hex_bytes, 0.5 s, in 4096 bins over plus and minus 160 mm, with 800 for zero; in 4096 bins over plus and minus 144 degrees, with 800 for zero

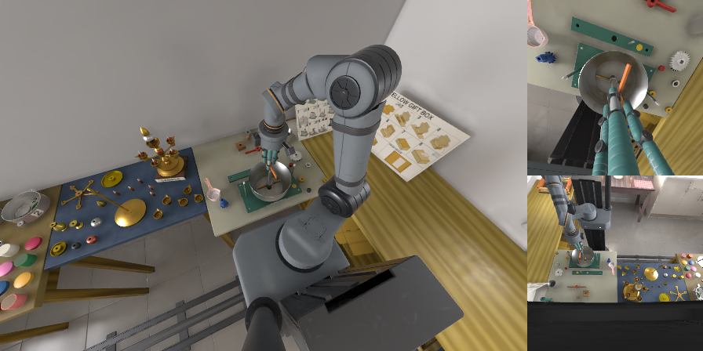R 24 597 437, -4 100 1, 13 0 99, 27. Base. Head -22 58. Camera 823, 0 85 53, 100 0 0

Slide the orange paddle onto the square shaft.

7B47C79327F681A7F9DC3800800800800800
